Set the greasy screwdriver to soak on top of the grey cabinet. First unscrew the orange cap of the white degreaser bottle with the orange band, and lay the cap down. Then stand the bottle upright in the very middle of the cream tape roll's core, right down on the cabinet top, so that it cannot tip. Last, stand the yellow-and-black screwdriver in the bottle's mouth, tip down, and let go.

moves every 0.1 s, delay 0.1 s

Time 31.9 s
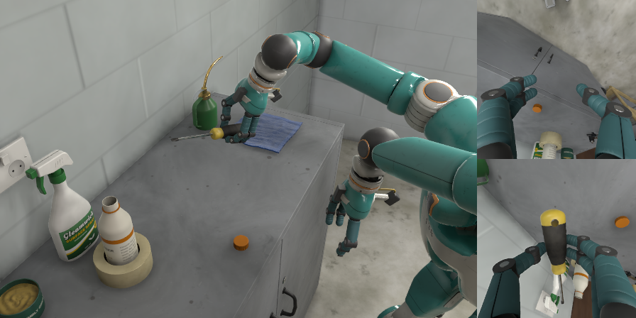C537 R494644468454588512550537421025t500478645i512520646m488519646e550618525 L552669409483598507500507400061t500540646i512462647m488461647e592589341

R487484483511486506500
R487484483511486506500
R486484483511487505500
R486485483512487505500
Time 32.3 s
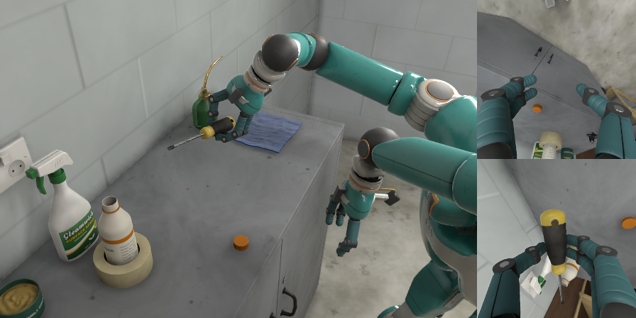C537 R488636460444581515561553441025t500478645i512520646m488519646e545616517 L552669409483598507500507400061t500540646i512462647m488461647e592589341

R487486483512487505500
R487486484513487505500
R486486484513488505500
R486487484513488505500
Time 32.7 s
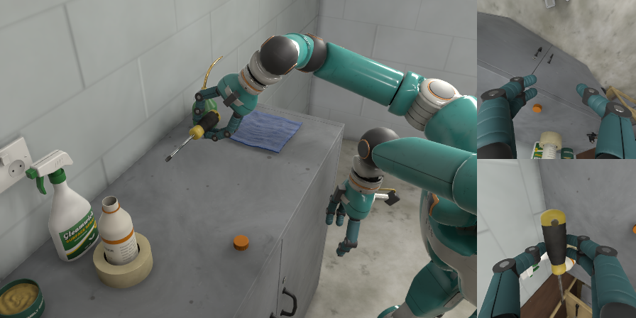C537 R481629453435574518566567466025t500478645i512520646m488519646e543613508 L552669409483598507500507400061t500540646i512462647m488461647e592589341

R486487484514488505500
R486487485514489505500
R486488484514489505500
R486489484514490505500
